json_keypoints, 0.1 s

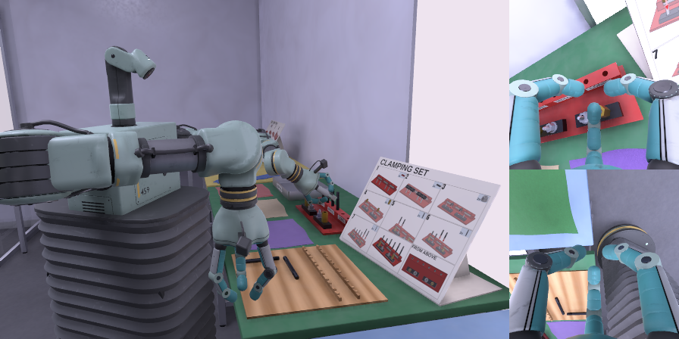R 481 -301 160, 1 0 -100, -100 8 -1, 25, tips 0 -21 147, 18 11 147, -18 10 147. L 519 419 125, 67 49 -57, 58 -82 -3, 27, tips 0 22 132, 18 -11 132, -19 -11 132. Base. Camera 707 -835 486, -34 92 -20, 94 34 -3
{"right": {"points": [480.4, -301.1, 280.0, 503.8, -302.8, 160.1, 458.4, -299.3, 159.9], "thumb": [0.0, -20.5, 146.9], "index": [18.0, 10.5, 146.6], "middle": [-18.1, 10.3, 146.6]}, "left": {"points": [439.6, 360.9, 192.8, 533.1, 400.1, 124.3, 505.8, 438.7, 125.5], "thumb": [0.0, 21.8, 132.4], "index": [18.5, -11.0, 132.1], "middle": [-18.7, -10.7, 132.3]}, "base": [0.0, 0.0, 0.000]}

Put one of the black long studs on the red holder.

{"right": {"points": [480.7, -301.2, 279.8, 504.2, -302.8, 159.9, 458.4, -299.3, 159.7], "thumb": [0.0, -20.6, 146.9], "index": [18.7, 10.4, 146.5], "middle": [-18.2, 10.3, 146.6]}, "left": {"points": [439.6, 321.6, 201.8, 523.3, 352.9, 118.2, 496.6, 391.9, 119.4], "thumb": [0.0, 21.4, 132.0], "index": [18.6, -11.0, 132.0], "middle": [-18.8, -10.9, 132.2]}, "base": [-0.1, -0.1, 0.000]}
